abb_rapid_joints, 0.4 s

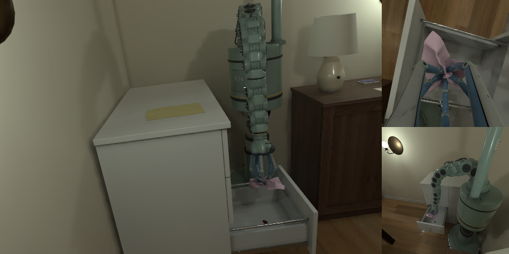R joints -29 36 -2 18 -6 -5 123, 409 256 223, 20 18 -96, 11 -98 -16, 5, tips 0 -8 189, 9 -3 189, 5 7 190, -6 8 189, -9 -3 189. Torso joints 237. Camera 1360 754 910, -68 -65 -35, -65 75 -12
MoveAbsJ [-29.1,35.9,-1.8,18.3,-5.9,-5.4,122.9], vmax, fine, tool0;
g_MoveTo 4.8;
Set_thumb [0.0,-7.7,189.1];
Set_index [9.3,-3.0,188.9];
Set_middle [5.1,7.1,189.5];
Set_ring [-5.5,7.6,188.9];
Set_little [-9.0,-2.9,189.2];
Set_torso [236.8];

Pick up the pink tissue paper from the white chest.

MoveAbsJ [-29.1,35.7,-1.8,18.5,-5.8,-5.5,122.8], vmax, fine, tool0;
g_MoveTo 15.0;
Set_thumb [0.0,8.3,181.2];
Set_index [-14.7,5.0,176.9];
Set_middle [-9.8,-13.8,177.2];
Set_ring [9.4,-13.3,176.9];
Set_little [15.0,5.1,177.9];
Set_torso [197.2];
